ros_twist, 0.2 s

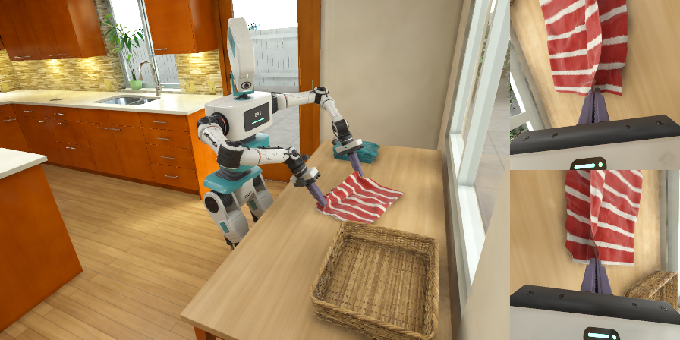R 526 -74 834, 52 20 -83, 85 -16 49, 2. L 564 264 835, 49 -16 -86, -86 6 -50, 2. Base. Camera 1033 -1164 1558, -57 71 -42, 80 59 -8

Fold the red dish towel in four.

right_twist: {linear: {x: -0.058, y: 0.011, z: -0.035}, angular: {x: -0.01, y: -0.04, z: 0.00}}
right_gripper: {position: 0.000}
left_twist: {linear: {x: -0.032, y: 0.011, z: -0.037}, angular: {x: 0.03, y: -0.06, z: 0.00}}
left_gripper: {position: 0.000}
cmd_vel: {linear: {x: 0.000, y: 0.000}, angular: {z: 0.00}}
